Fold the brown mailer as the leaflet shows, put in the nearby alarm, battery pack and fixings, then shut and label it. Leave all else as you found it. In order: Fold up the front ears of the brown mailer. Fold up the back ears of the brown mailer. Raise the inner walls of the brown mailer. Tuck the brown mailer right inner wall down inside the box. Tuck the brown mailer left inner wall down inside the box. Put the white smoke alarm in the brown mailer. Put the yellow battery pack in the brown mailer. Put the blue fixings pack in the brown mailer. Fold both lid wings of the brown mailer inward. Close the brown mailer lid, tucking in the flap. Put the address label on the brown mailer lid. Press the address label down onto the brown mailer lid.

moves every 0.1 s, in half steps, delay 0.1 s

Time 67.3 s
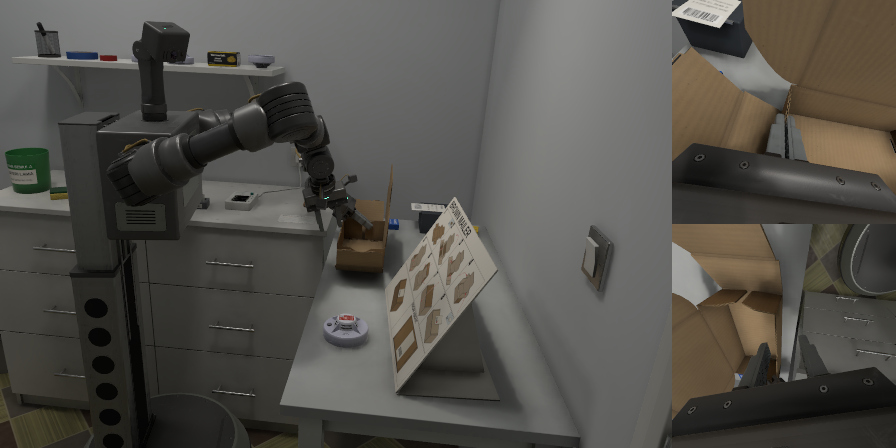C520 R498628592519593532405526481040e477539516 L532645644580559490488500401002e467565704

R461504419498472472500
R472508414498472472500e469508404
R485516409498470472500e465524395
R493520406498470472500
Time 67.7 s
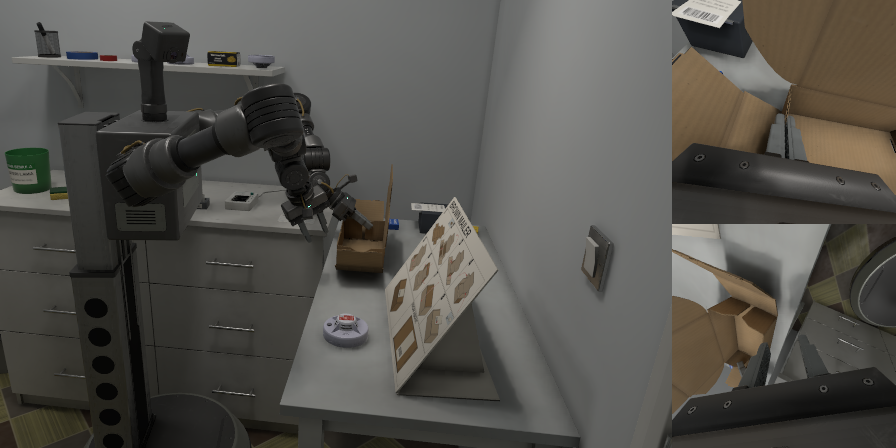C520 R491629575531588536418544463040e471539498 L532645644580559490488500401002e467565704

R499522405498470472500
R504522412498472472500
R519524424497472470500
R533526440497470470500
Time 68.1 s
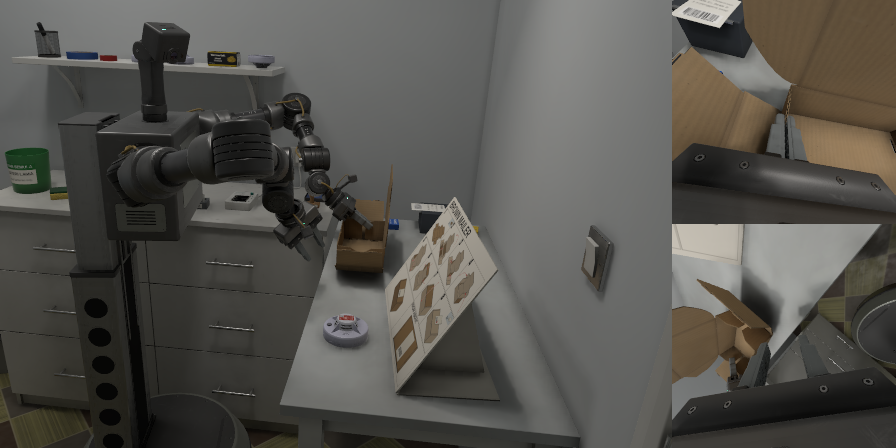C520 R491633557540582542437557447040e461550473 L532645644580559491488500401002e467566704

R555526462497470470500
R571528482499470470500e474560459
R585528497499470470500
R594530506497470470500
